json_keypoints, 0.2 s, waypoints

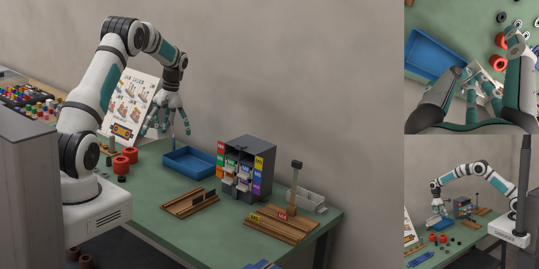R 618 268 155, -17 5 -98, 27 96 0, 0, tips 0 -5 145, 89 -29 145, 5 7 148, -6 7 147, -90 -29 145. Base. Camera -561 -976 852, 69 62 -38, 68 -73 4
{"arm": {"points": [637.8, 261.7, 272.9, 615.2, 258.4, 154.7, 620.7, 277.6, 154.8], "thumb": [0.0, -5.3, 144.7], "index": [89.2, -28.9, 145.1], "middle": [5.4, 7.0, 148.1], "ring": [-5.7, 7.3, 147.1], "little": [-89.6, -29.4, 145.0]}, "base": [0.0, 0.0, 0.000]}

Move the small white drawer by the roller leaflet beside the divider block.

{"arm": {"points": [617.0, 227.5, 262.7, 595.2, 211.0, 144.7, 595.8, 244.1, 144.7], "thumb": [0.0, 12.5, 132.5], "index": [88.8, -28.8, 145.3], "middle": [-10.4, -13.2, 130.0], "ring": [9.3, -10.9, 130.1], "little": [-89.5, -29.4, 145.1]}}
